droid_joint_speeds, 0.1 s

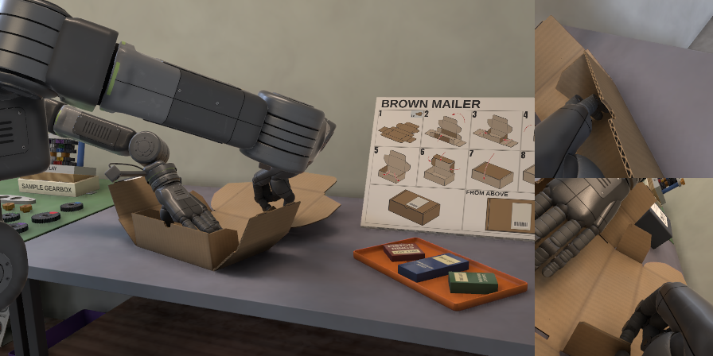R joints 65 30 -75 67 103 -53 -69, 558 -90 60, 17 8 -98, 3 100 8, 0, tips 17 32 106, 20 47 107, 7 45 63, -10 42 56, -22 42 51. L joints 67 31 -96 89 94 -41 -45, 410 25 -1, 1 0 -100, 4 100 0, 96, tips 15 36 107, 21 -130 107, 4 -130 108, -13 -131 105, -31 -125 83. Torso joints 336. Base. Camera -356 -944 427, 71 67 -22, 68 -73 -4

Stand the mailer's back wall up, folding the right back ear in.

[-0.07, 0.19, -0.03, 0.41, -0.21, 0.23, 0.15, 1.00, 0.000, 0.000, 0.000, 0.000, 0.000, 0.000, 0.000, 0.000, 0.000, -0.009, 0.017, 0.002, 0.000, 0.000, 0.000, 0.00, 0.00, 0.00, 0.00, 0.00, 0.00, 0.00, 0.00, 0.000, 0.000, 0.000, 0.000, 0.000, 0.000, 0.000, 0.000, 0.000, 0.000, 0.000, 0.000, 0.000, 0.000, 0.000, 0.000, 0.000, 0.000, 0.00]
